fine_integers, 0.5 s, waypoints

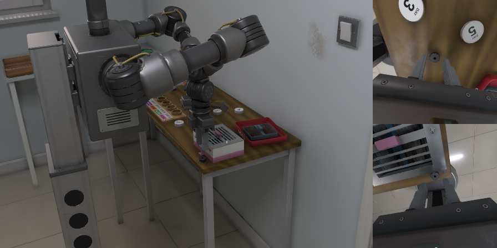R 352 -38 852, -1 0 -100, 7 -100 0, 37. L 423 203 817, 0 0 -100, 99 -14 0, 36. Base. Camera -133 -1324 1592, 29 86 -43, 94 -34 -5
35166,-3843,85236,-31385,-1159,86,3660,42252,20348,81660,23693,20628,-62,3615,0,0,0

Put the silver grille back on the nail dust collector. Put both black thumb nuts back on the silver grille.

35056,-3868,81396,-31375,-1328,20,3660,42262,20355,81408,23694,20626,-63,3615,14,0,0
